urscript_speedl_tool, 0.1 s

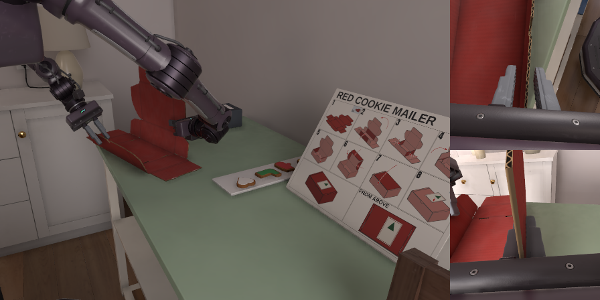R -174 367 1188, -68 12 72, 73 1 69, 2. L -413 418 1172, 60 77 -22, -68 35 -64, 22. Base. Camera 475, 0 37 93, 100 0 0

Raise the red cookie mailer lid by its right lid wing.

speedl(in_tool([0.000, 0.000, 0.000, 0.00, 0.00, 0.00]), a=5) # right
rq_move(254) # right
speedl(in_tool([0.010, -0.050, -0.178, 0.01, -0.03, -0.44]), a=5) # left
rq_move(205) # left
set_base([0.000, 0.000, 0.00])
